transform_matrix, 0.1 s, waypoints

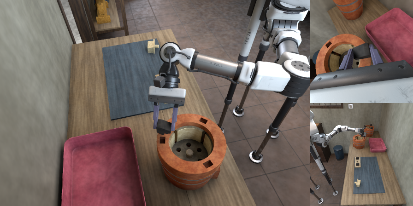R 877 -36 250, 60 43 -67, 59 -81 1, 44. Base. Camera 1158 250 834, -43 -49 -76, -71 70 -5
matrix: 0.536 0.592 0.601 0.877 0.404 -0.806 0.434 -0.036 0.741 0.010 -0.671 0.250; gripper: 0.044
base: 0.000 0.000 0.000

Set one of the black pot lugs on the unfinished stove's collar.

matrix: 0.500 0.649 0.573 0.883 0.441 -0.760 0.477 -0.029 0.745 0.014 -0.667 0.246; gripper: 0.034
